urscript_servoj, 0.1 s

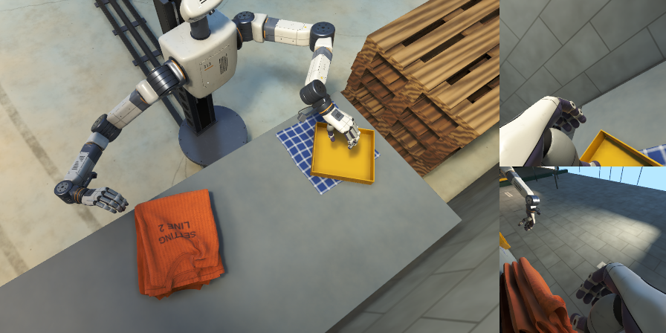R joints 148 128 -115 73 150 -82 -99, 341 -641 913, 86 30 -41, 24 47 85, 22, tips 15 28 124, 21 66 125, 4 66 125, -13 66 122, -28 68 110. L joints 101 28 -88 87 41 -74 72, 728 112 1002, 42 5 -91, -90 -12 -42, 60, tips 15 -9 124, 21 -84 125, 4 -84 125, -12 -85 122, -28 -87 109. Torso joints 529. Base. Camera 881 -526 2006, -28 29 -91, 68 73 2
servoj([2.5815, 2.2424, -2.0100, 1.2681, 2.6253, -1.4318, -1.7354]) # right
rq_move(196) # right
set_thumb([0.015, 0.028, 0.124]) # right
set_index([0.021, 0.066, 0.125]) # right
set_middle([0.004, 0.066, 0.125]) # right
set_ring([-0.013, 0.066, 0.122]) # right
set_little([-0.028, 0.068, 0.110]) # right
servoj([1.7596, 0.4942, -1.5313, 1.5205, 0.7242, -1.2859, 1.2545]) # left
rq_move(95) # left
set_thumb([0.015, -0.009, 0.124]) # left
set_index([0.021, -0.084, 0.125]) # left
set_middle([0.004, -0.084, 0.125]) # left
set_ring([-0.012, -0.085, 0.122]) # left
set_little([-0.028, -0.087, 0.109]) # left
set_torso([0.529])
set_base([0.000, 0.000, 0.0000])

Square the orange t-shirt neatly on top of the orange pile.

servoj([2.5211, 2.2536, -1.9459, 1.3761, 2.5181, -1.3270, -1.5675]) # right
rq_move(197) # right
set_middle([0.004, 0.065, 0.125]) # right
set_little([-0.027, 0.068, 0.110]) # right
servoj([1.7571, 0.4949, -1.5328, 1.5225, 0.7211, -1.2853, 1.2575]) # left
rq_move(94) # left
set_torso([0.531])
set_base([0.000, 0.000, 0.0002])
